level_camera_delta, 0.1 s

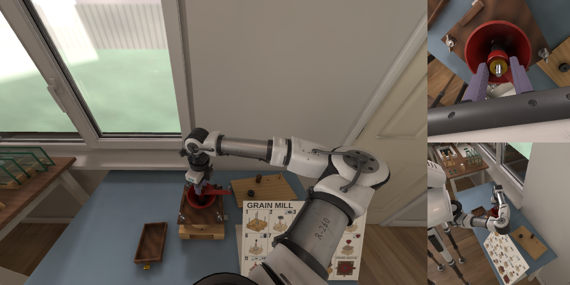R -50 488 362, -1 100 0, 43 0 90, 34. Base. Camera 724, 0 60 80, 100 0 0

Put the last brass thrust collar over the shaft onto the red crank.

R500496500500500500501 B500500500
